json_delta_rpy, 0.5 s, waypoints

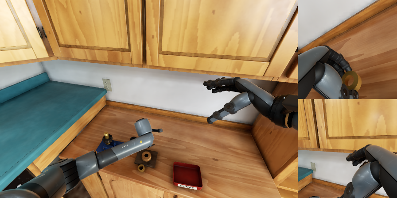R 479 -46 514, 19 75 -64, 92 9 38, 96, tips 17 -13 122, 29 106 123, 6 107 125, -18 107 121. L 652 223 70, 0 0 -100, -91 -41 0, 36, tips 17 -17 123, 26 -71 125, 6 -69 124, -14 -43 57. Base. Camera 135 27 723, 79 26 -55, 31 -95 0

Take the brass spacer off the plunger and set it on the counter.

{"right": {"position": {"x": -0.5, "y": 0.3, "z": 0.1}, "rotation": {"roll": 0.1, "pitch": 0.0, "yaw": 0.1}}, "left": {"position": {"x": 10.0, "y": -17.5, "z": -51.9}, "rotation": {"roll": -0.2, "pitch": -0.3, "yaw": -3.7}, "grip": 0.23, "thumb": {"thumb_x": 1.1, "thumb_y": -12.5, "thumb_z": -1.8}, "index": {"index_x": 0.0, "index_y": 5.9, "index_z": -1.3}, "middle": {"middle_x": 0.0, "middle_y": 5.9, "middle_z": -1.8}, "ring": {"ring_x": 0.1, "ring_y": -0.1, "ring_z": 0.0}}}
